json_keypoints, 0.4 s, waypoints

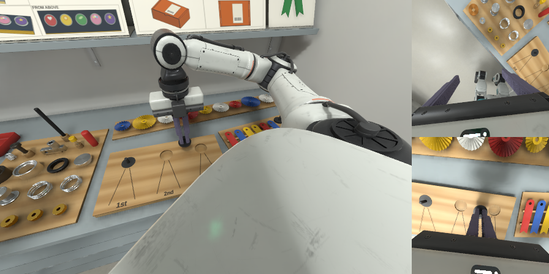R 372 -265 81, -1 -1 -100, -61 -79 1, 8. L 382 198 247, 0 0 -100, 30 -95 0, 128. Base. Head -52 46. Camera 120 -63 415, 43 -55 -72, -78 -62 0
{"right": {"points": [372.6, -264.5, 201.2, 380.2, -253.9, 81.1, 362.9, -276.4, 81.4]}, "left": {"points": [382.1, 198.3, 367.3, 404.3, 127.5, 247.4, 359.5, 268.5, 247.2]}, "base": [0.0, 0.0, 0.000], "head": [-0.902, 0.801]}

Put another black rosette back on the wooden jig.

{"right": {"points": [410.5, -210.1, 178.3, 416.8, -202.3, 58.3, 404.4, -218.5, 58.3]}, "left": {"points": [382.1, 198.6, 367.3, 404.2, 127.5, 247.6, 359.4, 268.6, 247.1]}, "base": [-0.1, -0.1, 0.000], "head": [-0.901, 0.800]}
